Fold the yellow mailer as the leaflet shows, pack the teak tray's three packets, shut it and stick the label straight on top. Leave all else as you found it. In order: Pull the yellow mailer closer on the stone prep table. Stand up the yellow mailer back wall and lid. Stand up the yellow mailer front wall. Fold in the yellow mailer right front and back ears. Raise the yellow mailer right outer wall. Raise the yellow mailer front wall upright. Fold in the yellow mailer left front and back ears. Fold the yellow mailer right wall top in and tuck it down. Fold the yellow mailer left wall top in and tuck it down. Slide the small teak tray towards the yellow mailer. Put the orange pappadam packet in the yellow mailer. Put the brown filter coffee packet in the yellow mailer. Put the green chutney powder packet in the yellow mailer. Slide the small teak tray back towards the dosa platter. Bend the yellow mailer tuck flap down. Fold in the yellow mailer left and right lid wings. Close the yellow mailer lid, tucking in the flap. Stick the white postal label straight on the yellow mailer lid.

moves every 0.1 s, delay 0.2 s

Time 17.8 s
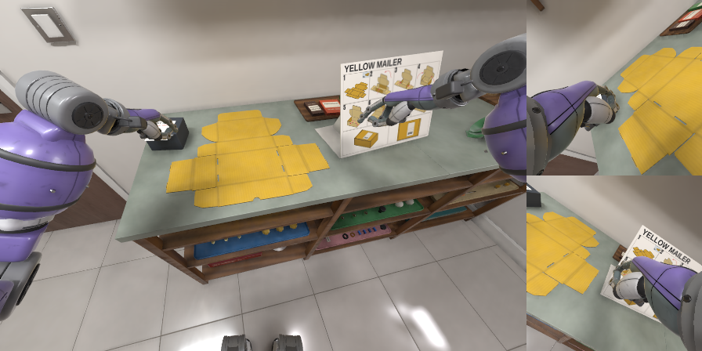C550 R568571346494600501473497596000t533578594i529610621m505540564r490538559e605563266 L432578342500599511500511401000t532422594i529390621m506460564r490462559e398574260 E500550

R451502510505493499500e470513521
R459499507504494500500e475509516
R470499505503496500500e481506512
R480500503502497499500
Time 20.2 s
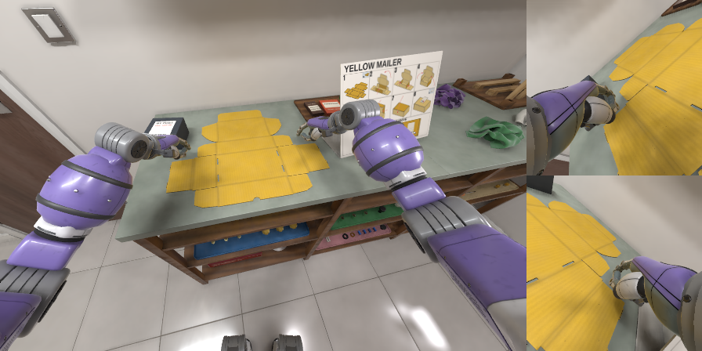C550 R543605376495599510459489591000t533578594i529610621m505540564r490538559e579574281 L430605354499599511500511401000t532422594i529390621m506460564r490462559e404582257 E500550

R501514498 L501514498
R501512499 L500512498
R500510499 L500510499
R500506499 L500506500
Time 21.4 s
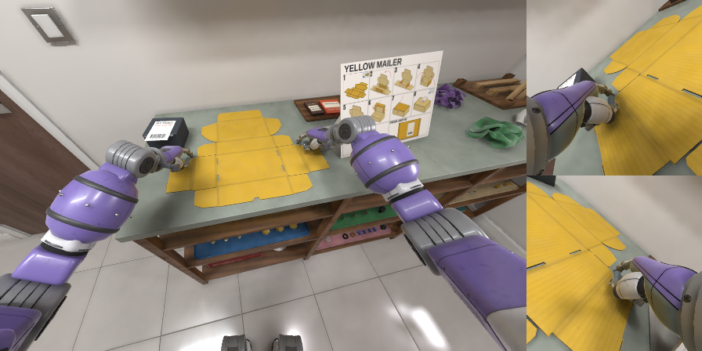C550 R544614372495599510459488591000t533578594i529612620m505540564r490538559e581579275 L431614349500599512500512401000t532422594i528388620m506460564r490462559e404585251 E500550

R505501476i500495502 L505501475i500503502
R505501475 L505501474i501504502
R505501472 L506501472
R506501471i500495502 L506501471i500506502
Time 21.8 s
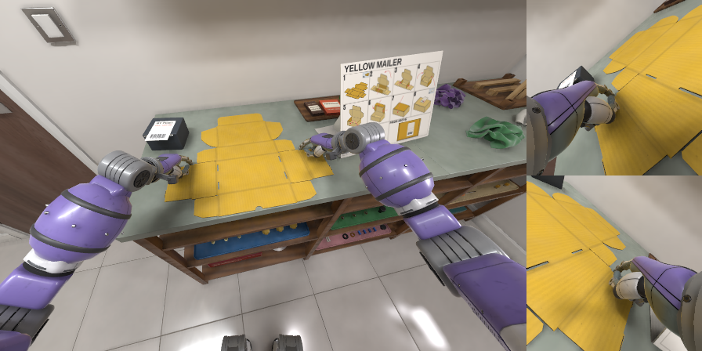C550 R546614362495599511459488591000t533578594i529611621m505540564r490538559e586582268 L433614339499599512500512401000t532422594i529388620m506460564r490462559e401586243 E500550

R506501471 L506501470
R505502471 L505501470i500505502
R505502472 L506501471
R506502472 L506501472
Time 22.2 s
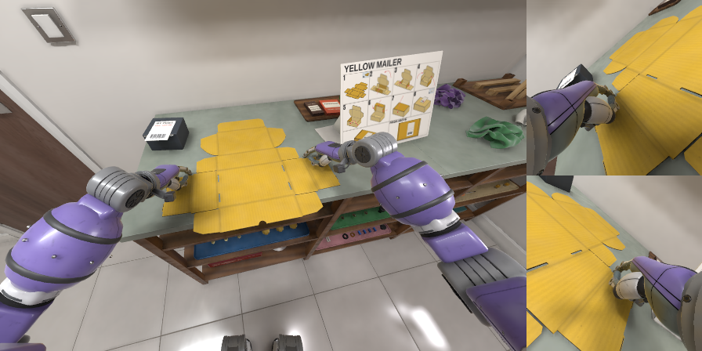C550 R548614351495599511459488591000t533578594i529610622m505540564r490538559e593583259 L435614328500599512500512401000t532422594i529390621m506460564r490462559e398586234 E500550

R506502475 L505501474
R505502477i500496501 L504501476i500504502e494495483
R504501481 L504502481e495495487
R503501485 L504502485
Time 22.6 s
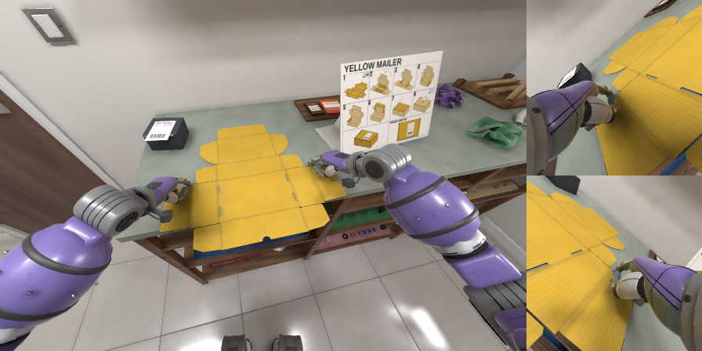C550 R550614341495599511459488591000t533578594i529610621m505540564r490538559e598583250 L437614317500599512500512401000t532422594i529390622m506460564r490462559e396584225 E500550

R502501491 L502501491i500503501
hold
Ri499496501
hold
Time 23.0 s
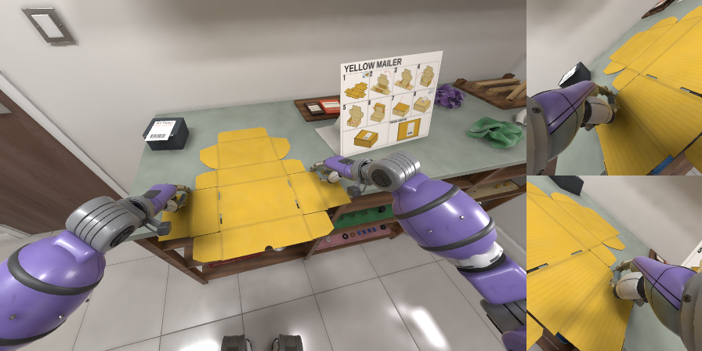C550 R551614337495599510459489591000t533578594i529610621m505540564r490538559e600583247 L438614313500599511500511401000t532422594i529389621m506460564r490462559e395583222 E500550

R499498499 L499499501499500500500i499504501
R494483495499498500500 L496484508499502500500
R487467490499496500500 L491470515500506500500i499504501
R481465481500491500500i501501500 L485472521502512499500i499500500
R478474471500487500500i501503499 L480486523503517498500i500498499
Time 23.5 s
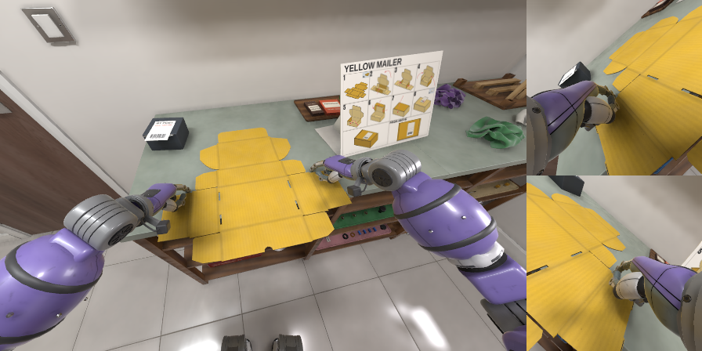C550 R549609336495599510458489590000t533578594i528606622m505540564r490538559e601581249 L437610315500599511498511401000t532422594i529393622m506460564r490462559e393580226 E500550

R477480465500484500500i501503499 L477494525503519498500i501497499
R476482466500483500500 L477495525504519498500i501498499
R478489473500482501500i500501500 L478495526504519498500
R479494478500481502500 L477495527504519498500
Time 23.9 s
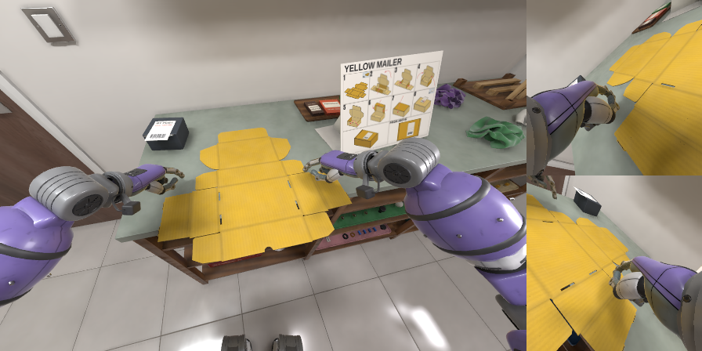C550 R541599324494599509442489581000t533578594i529609621m505540564r490538559e604578248 L429604324504599514475514404000t532422594i529391622m506460564r490462559e385569230 E500550

R482500485501481503500 L478495527504519498500
R483504489502481504500 L479495528504519498500
R484507492502482504500 L480495528504519498500
R484508493502482504500 L481495529504519498500
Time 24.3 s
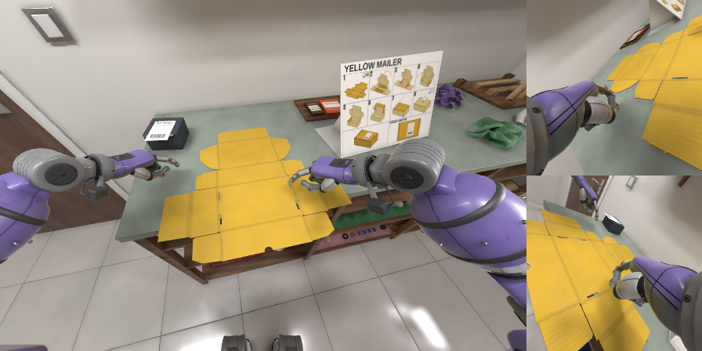C550 R532597316489599509424486563000t533578594i529610621m505540564r490538559e605577248 L420602335511598516451520415000t532422594i529391621m506460564r490462559e382564238 E500550

R483508494502482504500 L482496528504519498500
R482508494501481504500 L483495527504518498500
R480509494501482504500 L490497517503512499500
R479510494501482503500
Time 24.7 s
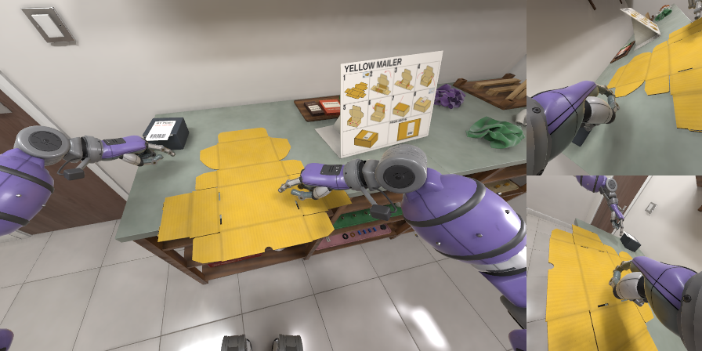C550 R525600313482598508411480541000t533578594i529610621m505540564r490538559e603578250 L413600347519597518431526432000t532422594i529391621m506460564r490462559e389567254 E500550

R477513493501482503500
R475514493501481502500 L499500500
R472517493501481502500
R472517494500482502500
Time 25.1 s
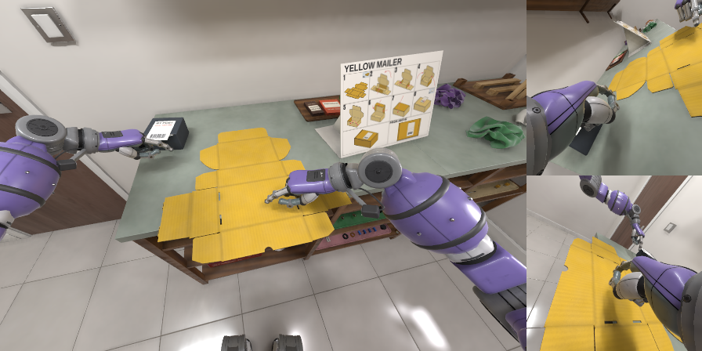C550 R516605310476597503404476516000t533578594i529610621m505540564r490538559e596582255 L411599350521596518426528438000t532422594i529391621m506460564r490462559e390567257 E500550

R482512495500489501500
R494504498500496500500
R500500500
hold
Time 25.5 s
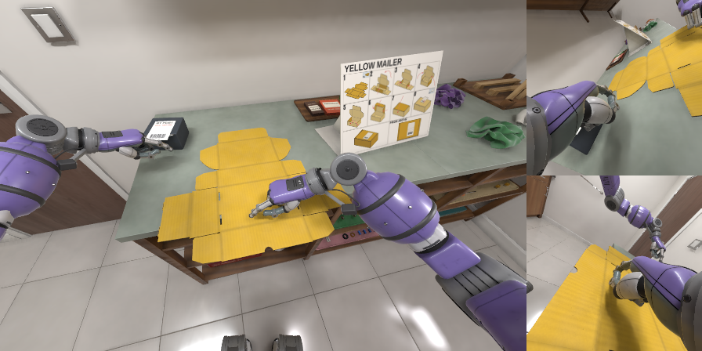C550 R507610308474597499404474496000t533578594i529610621m505540564r490538559e590585259 L411599350521596518427527438000t532422594i529391621m506460564r490462559e391567257 E500550

Li500499500
Lt505498500i500494498m500501505r500500501
Lt515491497i499483491m499496534r500502518
Lt520484491i498477486m499454561r498478553
Lt518480483i498477483m499395537r494423555
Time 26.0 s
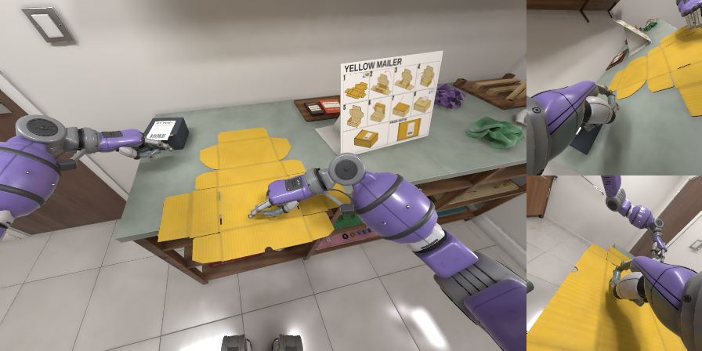C550 R507610308474597499404474496000t533578594i529610621m505540564r490538559e590585259 L411599350521596518427528438000t535421595i529386620m506461568r490463560e390567257 E500550

Lt511483481i498486488m499398506r493392516
Lt502489487
Lt498494493i500496495m500483488r498464478
Lt498498499i500496495m500491491r499491491
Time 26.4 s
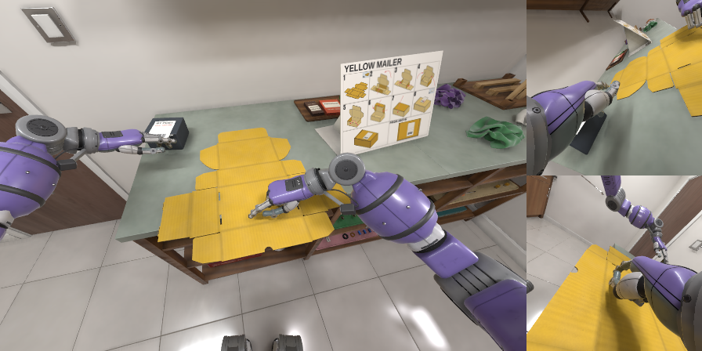C550 R507610308474597499404474496000t533578594i529610621m505540564r490538559e590585259 L411599350521596518427527438024t558400577i527361602m504361615r484374613e390567257 E500550

R500501500 L500503499t499499500m500493493
R500505499 L501517493500502500500
R499509498 L502532486500504499500t500500501
R499511498 L502540482501505499500t501501500
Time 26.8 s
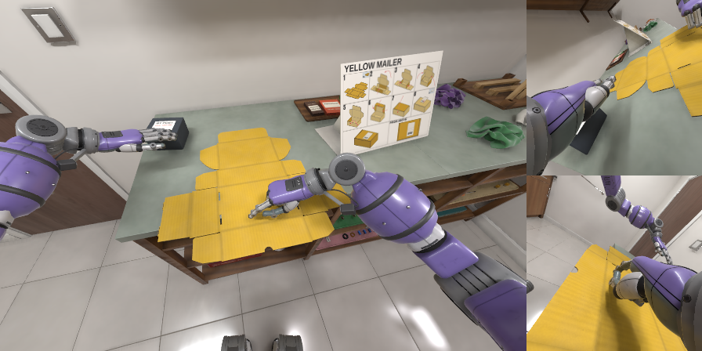C550 R507610308474597499404474496000t533578594i529610621m505540564r490538559e590585259 L411600350521596518427528438029t556396574i526357597m504347603r482355598e391568256 E500550

R499511498 L503541484501505499500
R500509499 L511538492500505500500t499499500
R500507500 L519533501500505500500
R501506500 L516520504t499500500
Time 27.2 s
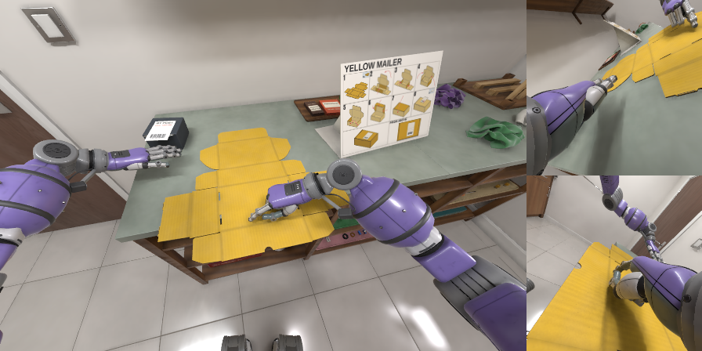C550 R506615307474597499404474496000t533578594i529610621m505540564r490538559e590586257 L412616343523596518423529443030t558397574i526357597m504347602r482355597e394574252 E500550

R500507500
R500508500 Lt501500500
R500508500 Lt500499500
R500506500i499498501
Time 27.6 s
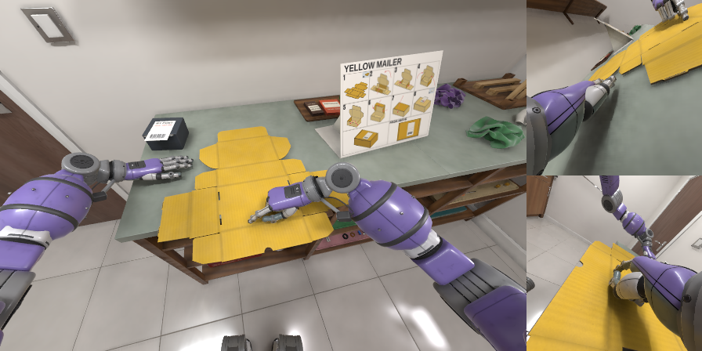C550 R506617307473596499404473496000t533578594i529611621m505540564r490538559e589587257 L417623344524596517421529446030t556397574i526357597m504347602r482355597e396576254 E500550

L503501501500501500500
Ri499497501 L516502506501504498500t501501500
L532504512502507496500t500501500
L541504516502509495500t500500501
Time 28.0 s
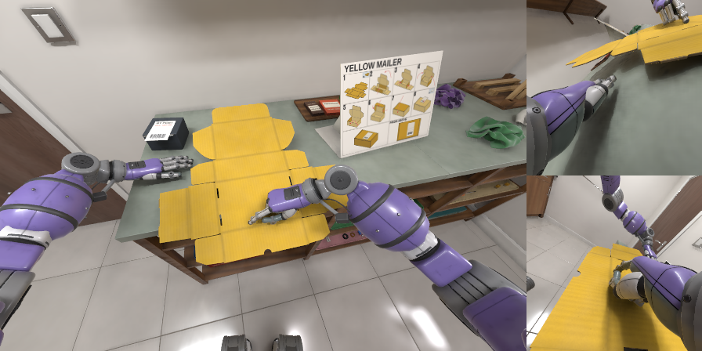C550 R506618307473596499404473496000t533578594i529611621m505540564r490538559e589587256 L418623344524596517420529447029t556396574i526357597m504347602r482355597e398577256 E500550

L543505517502510495500
L543504517502509495500
R501501500 L542505516503509495500
R501498500i499497501 L542505516503509495500
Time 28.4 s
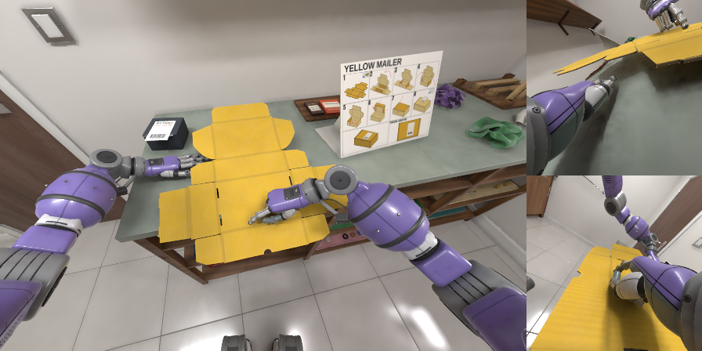C550 R506618307473596499404473496000t533578594i529611621m505540564r490538559e589587256 L435625351533593516417537459030t556396575i526357597m504347602r482355597e408580266 E500550

R500494501 L541504515502509496500
R500490502 L527502510501505498500
R499487503 L511501504501502499500
R497484505501505501500i501500500
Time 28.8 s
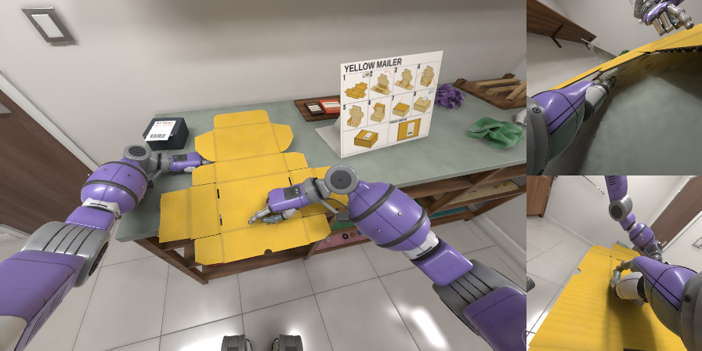C550 R506617307474596499404473496000t533578594i528609621m505540564r490538559e589587257 L452626356541590514415543470029t556396575i526357597m504347602r482355597e418579276 E500550

R493486507501510502500i501502500 L499499500
R491492508501515503500
R488497509501518504500
R487500508501520505500 L500500500
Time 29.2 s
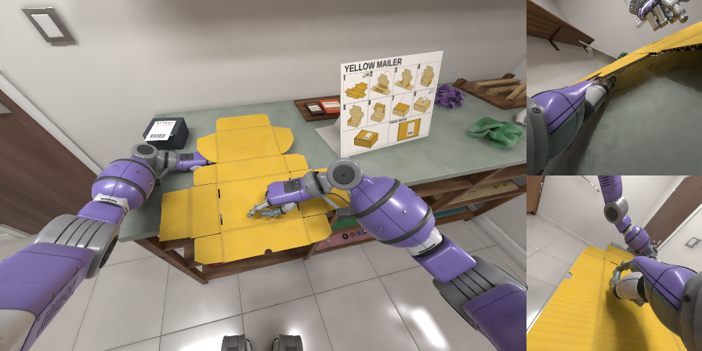C550 R505611310472596502404472505000t533578594i529609622m505540564r490538559e589587257 L453626357541590514415544471029t556396575i526357597m504347602r482355597e419579276 E500550

R486501508502520505500
R486501508502520505500
R484501508502520505500
R484502508502520505500
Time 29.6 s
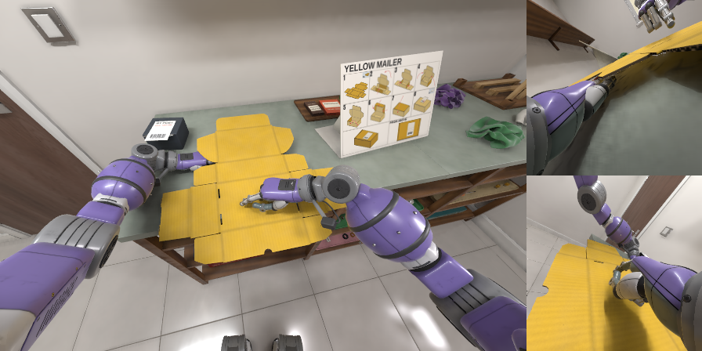C550 R499611314468594512411466530000t533578594i529610622m505540564r490538559e586592251 L453626357541590515415544471029t556396575i526357597m504347602r482355597e418579276 E500550

R484504508502519504500
R487512505502517503500
R491519501502513503500
R496518499501508501500
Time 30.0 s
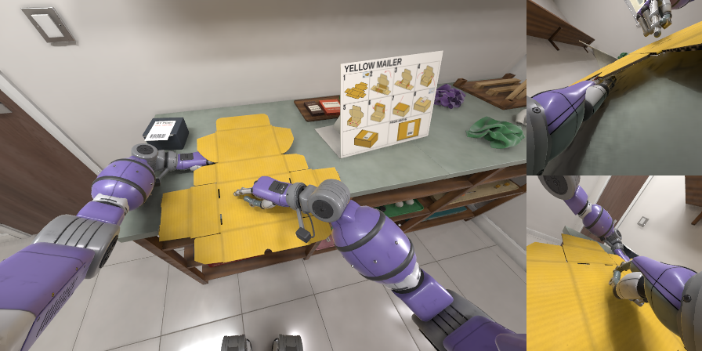C550 R493612318467591523425460552000t533578594i529610622m505540564r490538559e576599243 L453626357541590515415544471029t556396575i526357597m504347602r482355597e418579276 E500550

R499512499501503500500
R500510500i500499500
R500511500
R500512500i499497501
